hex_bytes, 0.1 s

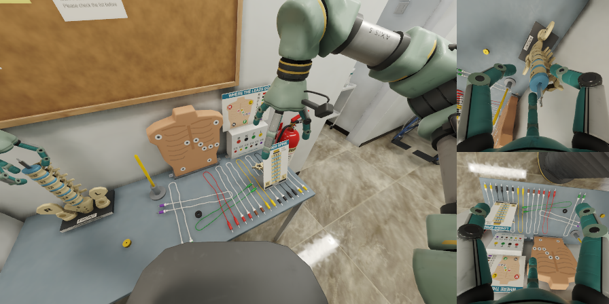R 127 251 326, 0 100 0, -100 0 -2, 142, tips 0 -82 147, 71 41 147, -71 41 147. L -627 371 302, 0 100 0, -100 0 8, 64, tips 0 40 146, 35 -20 146, -35 -20 147. Base. Camera 1471, 0 69 72, 100 0 0

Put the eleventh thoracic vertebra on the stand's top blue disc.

8008008008008008000008008008008008008008008008007FD7DB73B8008008008C4800800800800800800800800800800800800
